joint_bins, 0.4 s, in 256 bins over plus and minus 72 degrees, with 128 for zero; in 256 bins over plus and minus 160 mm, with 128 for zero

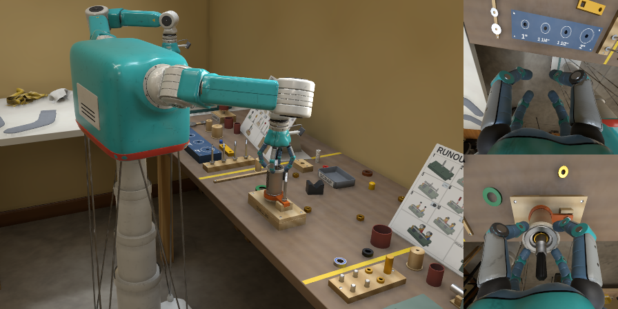R joints 67 77 -79 124 -96 74 24, 363 -311 162, -1 0 -100, -79 -61 1, 55, tips 0 -33 123, 34 0 123, 0 35 123, -34 0 123. L joints 70 97 -58 122 -74 90 0, 352 396 324, 0 0 -100, 73 -68 0, 40, tips 0 27 123, 27 0 123, 0 -26 123, -27 0 123. Torso joints 541. Base. Camera -548 -1395 771, 52 76 -38, 83 -55 3

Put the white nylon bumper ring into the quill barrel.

126 126 127 127 125 126 128 81 128 128 128 128 128 128 128 128 128 128 128 128 128 128 128 128 128 128 128 81 128 128 128 128 128 128 128 128 128 128 128 128 128 128 128 128
